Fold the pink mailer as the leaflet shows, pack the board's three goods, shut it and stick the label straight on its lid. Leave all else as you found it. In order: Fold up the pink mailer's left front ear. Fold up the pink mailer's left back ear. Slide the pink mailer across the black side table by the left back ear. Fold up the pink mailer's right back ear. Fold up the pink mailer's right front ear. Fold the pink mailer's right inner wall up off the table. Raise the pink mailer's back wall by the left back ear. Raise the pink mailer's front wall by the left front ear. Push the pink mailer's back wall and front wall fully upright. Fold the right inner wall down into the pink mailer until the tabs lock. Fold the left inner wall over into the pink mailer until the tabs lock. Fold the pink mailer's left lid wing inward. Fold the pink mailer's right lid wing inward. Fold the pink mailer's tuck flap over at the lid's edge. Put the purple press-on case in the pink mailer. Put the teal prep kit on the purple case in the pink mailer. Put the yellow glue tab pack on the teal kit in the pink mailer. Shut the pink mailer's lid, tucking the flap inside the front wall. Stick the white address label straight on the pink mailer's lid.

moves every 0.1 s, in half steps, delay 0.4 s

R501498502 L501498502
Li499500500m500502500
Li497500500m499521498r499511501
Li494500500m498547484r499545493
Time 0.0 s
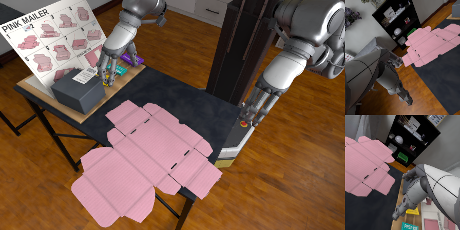C551 R467614384500600500437500423104t509490633i525612635m507613635r489613631e441560482 L564603345500600500563500577104t509510633i525388635m507387635r489387631e640603400

Li493500500m500558458r500563468
Lm501540454r501552444
Lm502516468r502523451
hold
Lm500501493r500500492
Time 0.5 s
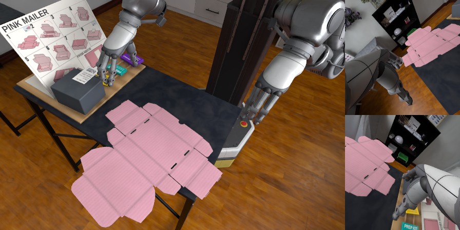C551 R467614384500600500437500423104t509490633i525612635m507613635r489613631e441560482 L563603345500600500563500578087t509510633i520388635m505425626r487420629e640603400

hold
Ri499500500m500498500 Lm500500497
Ri497500500m499479498r500489501
Ri494500500m498453484r499455493
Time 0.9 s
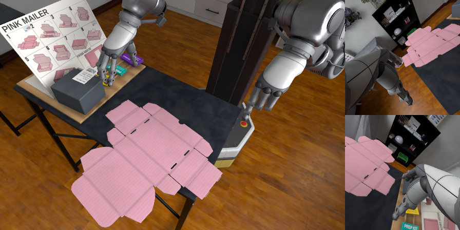C551 R467614384500600500437500423104t509490633i525612635m507613635r489613631e441560482 L563603345500600500563500578073t509510633i517389635m507453585r489457573e640603400

Ri493500499m500442458r499437468
Rm501460454r500448443
Rm502484468r500477450
Rr501495478
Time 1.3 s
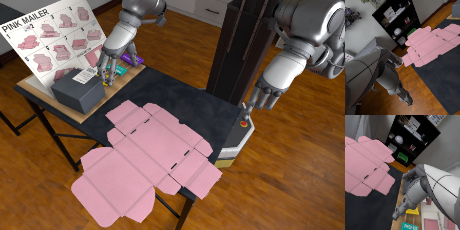C551 R467614384500600500437500423099t509490633i523612635m506598634r489605632e441560482 L563603345500600500563500578073t509510633i517389635m507453581r489457572e640603400

Rm500499493r501500493
hold
L501500502
L496502500504496502500e497500492
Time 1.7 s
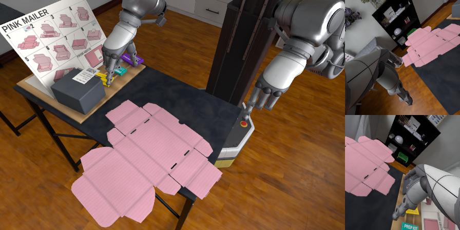C551 R467614384500600500437500423074t509490633i517612634m506548586r488543575e441560482 L563603345500600500563500578073t509510633i517389635m507453581r489457572e640603400

L485506502508492505500e495498482
L472512504513486506500e492496472
L462518503519478507500e487496461
L454524503524470508500e485492450
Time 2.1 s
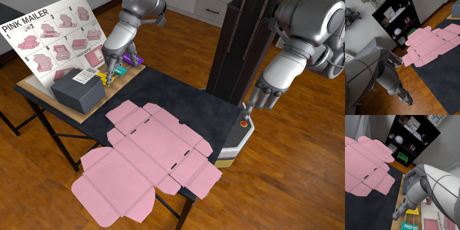C551 R467614384500600500437500423074t509490633i517612634m506547581r489543572e441560482 L563603345500600500563500578073t509510633i517389635m507453581r489457572e640603400

L451528501526464507500e484490441
L448530500526458507500e481486436
L450532496527450504500e480484432
L453536490525444503500e478480429
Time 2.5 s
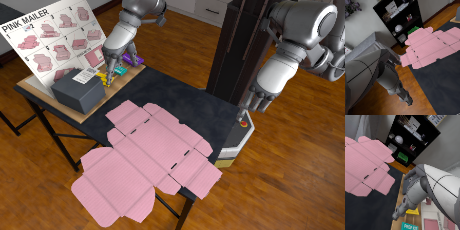C551 R467614384500600500437500423074t509490633i517612634m506547581r489543572e441560482 L557606346495599511553493585073t509510633i517389635m507453581r489457572e638602393

L459536481521442503500e478476429
L466536477517438501500e479474430
L476534470512438500500e478472431
L485530465506438498500e479470437
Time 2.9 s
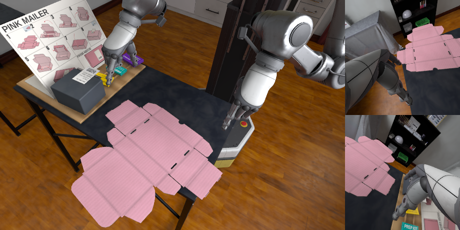C551 R467614384500600500437500423074t509490633i517612634m506547581r489543572e441560482 L546613346485595526525478594073t509510633i517389635m507453581r489457572e634599379

L492526462502442499500e481472444
L497520462499448498500e483472451
L502516466497456499500e484476460
L503510472497466499500e487480468
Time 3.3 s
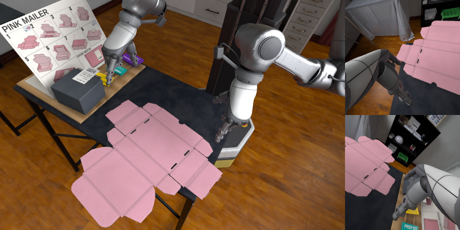C551 R467615384500600500437500423074t509490633i517612634m506547581r489543572e441560482 L539621340474592527484468593073t509510633i517389635m507453581r489457572e630594366

L504506481497476499500e490486478
Le492492488
L501500497499496498500
hold
